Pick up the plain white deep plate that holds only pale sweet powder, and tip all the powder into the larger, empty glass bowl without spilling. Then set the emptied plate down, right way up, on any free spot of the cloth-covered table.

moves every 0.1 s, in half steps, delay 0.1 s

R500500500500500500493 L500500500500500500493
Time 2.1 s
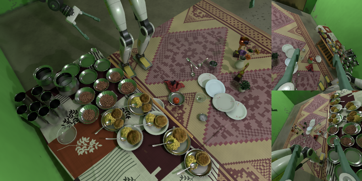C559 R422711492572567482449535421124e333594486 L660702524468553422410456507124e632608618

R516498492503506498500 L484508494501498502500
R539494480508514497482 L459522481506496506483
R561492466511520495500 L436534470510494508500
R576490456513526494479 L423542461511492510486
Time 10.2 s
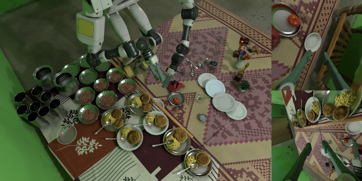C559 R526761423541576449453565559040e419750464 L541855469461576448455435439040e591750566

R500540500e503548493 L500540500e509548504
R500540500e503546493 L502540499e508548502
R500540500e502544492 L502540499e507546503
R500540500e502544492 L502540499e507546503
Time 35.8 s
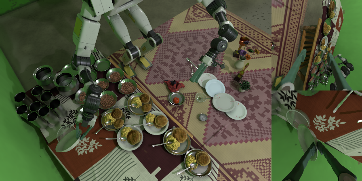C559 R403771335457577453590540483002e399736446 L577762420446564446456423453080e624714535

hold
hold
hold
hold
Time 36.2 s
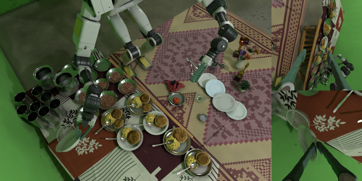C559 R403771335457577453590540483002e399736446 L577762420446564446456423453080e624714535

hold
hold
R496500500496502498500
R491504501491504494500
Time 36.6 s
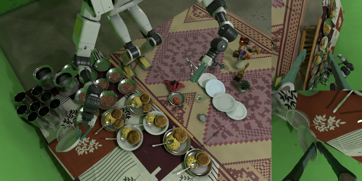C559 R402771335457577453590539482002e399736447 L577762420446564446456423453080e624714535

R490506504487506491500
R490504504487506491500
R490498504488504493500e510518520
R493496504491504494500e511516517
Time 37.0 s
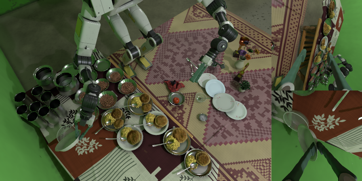C559 R400773335461576448592531476002e401741452 L577762420446564446456423453080e624714535

R497496502493504497500e501506509
hold
hold
hold
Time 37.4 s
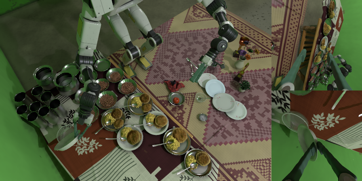C559 R399772336462575446592528473002e402742453 L577762420446564446456423453080e624714535

hold
hold
R497496502496502498500
R493492504492504495500
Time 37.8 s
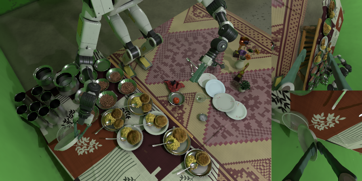C559 R399772336462575446592527473002e402742454 L577762420446564446456423453080e624714535

R495494503493502497500
hold
R500500500498500501500
R500498500
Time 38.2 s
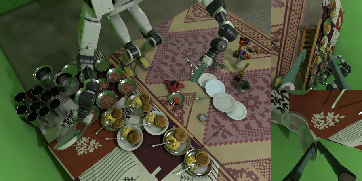C559 R399772336463574444593524471002e403743455 L577762420446564446456423453080e624714535

hold
hold
hold
hold
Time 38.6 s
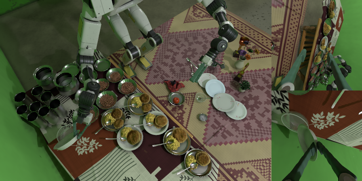C559 R399771336463574443593524471002e403743455 L577762420446564446456423453080e624714535

hold
hold
hold
hold
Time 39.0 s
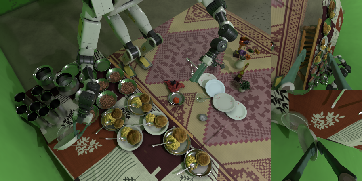C559 R399771336463574443593524471002e403743455 L577762420446564446456423453080e624714535

hold
hold
R497494502495502496500
R493492504491504494500
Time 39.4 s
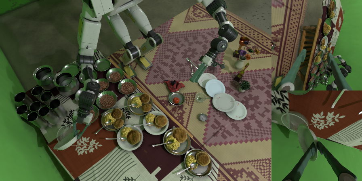C559 R399771336463574443593524471002e403744456 L577762420446564446456423453080e624714535

hold
R498496501496502500500
R498498501498500501500
hold
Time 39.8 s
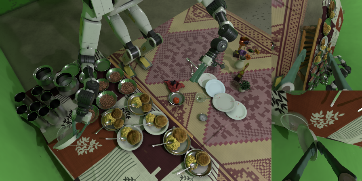C559 R398771337464572441593519468002e404745458 L577762420446564446456423453080e624714535

hold
hold
hold
hold
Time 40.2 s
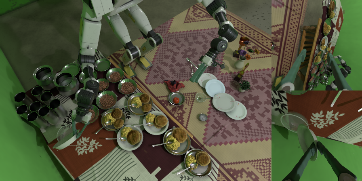C559 R398771337465573441593519468002e404745458 L577762420446564446456423453080e624714535

hold
hold
hold
hold
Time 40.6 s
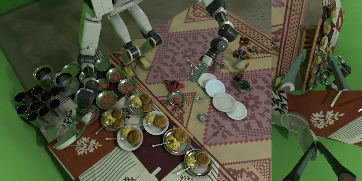C559 R398771337465573441593519468002e404745458 L577762420446564446456423453080e624714535

hold
hold
R498494501493502497500
R495490503491502494500
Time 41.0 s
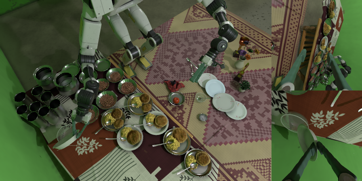C559 R398770337465572441593519468002e405746459 L577762420446564446456423453080e624714535

R494492506493502497500
hold
hold
hold
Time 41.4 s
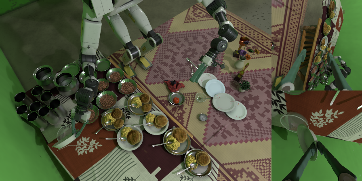C559 R397769338466571438593515466002e405747461 L577762420446564446456423453080e624714535

hold
hold
hold
hold
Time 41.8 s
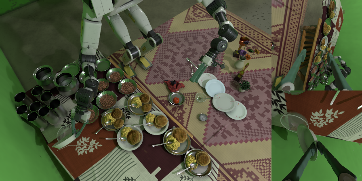C559 R397769337466571438593515466002e405747461 L577762420446564446456423453080e624714535

hold
hold
hold
hold
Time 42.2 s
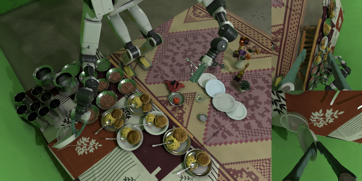C559 R397769337466571438593515466002e405747460 L577762420446564446456423453080e624714535

hold
hold
hold
hold
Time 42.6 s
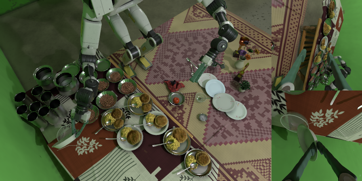C559 R397769337466571438593515466002e405747460 L577762420446564446456423453080e624714535

hold
hold
hold
hold
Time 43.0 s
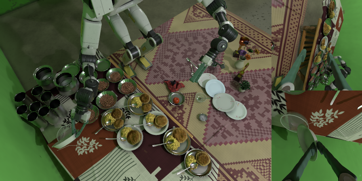C559 R397769337466571438593515466002e405747460 L577762420446564446456423453080e624714535

hold
hold
hold
hold
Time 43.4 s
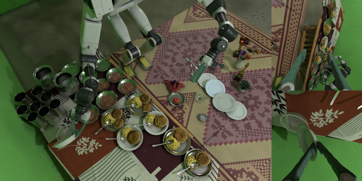C559 R397769337466571438593515466002e405747460 L577762420446564446456423453080e624714535

hold
hold
hold
hold
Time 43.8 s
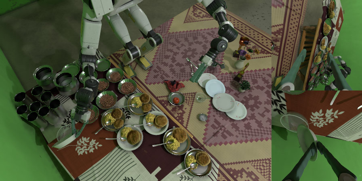C559 R397769337466571438593515466002e405747461 L577762420446564446456423453080e624714535

hold
hold
hold
hold
